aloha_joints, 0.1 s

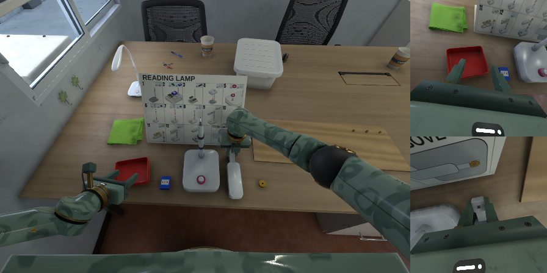R joints 53 11 -71 53 77 -87 -114, 508 -115 26, 0 0 -100, 0 -100 0, 25. L joints 26 68 -80 123 -10 -55 -72, 371 270 111, 75 -15 -64, -19 -98 1, 59. Torso joints 402. Base. Head 0 54. Camera 119 0 680, 59 0 -81, 0 -100 0
[0.445, 1.183, -1.389, 2.148, -0.173, -0.959, -1.259, 0.53, 0.929, 0.194, -1.242, 0.925, 1.352, -1.519, -1.985, 0.23, 0.402, 0.000, 0.000, 0.000, -0.004, 0.940]

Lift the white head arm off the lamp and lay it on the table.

[0.445, 1.183, -1.389, 2.147, -0.174, -0.959, -1.258, 0.53, 0.930, 0.188, -1.241, 0.914, 1.354, -1.517, -1.990, 0.00, 0.402, 0.000, 0.000, 0.000, -0.002, 0.938]
